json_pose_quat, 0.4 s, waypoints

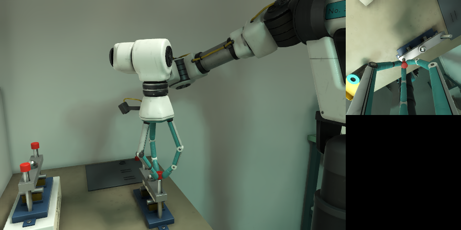R 396 -210 135, -3 -1 -100, -89 -46 4, 12, tips 0 -10 198, 13 8 199, -10 7 198. Base. Camera 582 363 416, -36 -91 -21, -93 36 0
{"arm": {"position": [0.396, -0.210, 0.135], "rotation": [0.015, 0.855, -0.518, -0.011], "gripper": 0.012, "thumb": [0.000, -0.010, 0.198], "index": [0.013, 0.008, 0.199], "middle": [-0.010, 0.007, 0.198]}, "base": [0.000, 0.000, 0.000]}

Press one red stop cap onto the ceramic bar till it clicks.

{"arm": {"position": [0.396, -0.210, 0.128], "rotation": [0.026, 0.855, -0.518, -0.014], "gripper": 0.021, "thumb": [0.000, 0.009, 0.191], "index": [-0.019, -0.010, 0.183], "middle": [0.018, -0.008, 0.184]}}
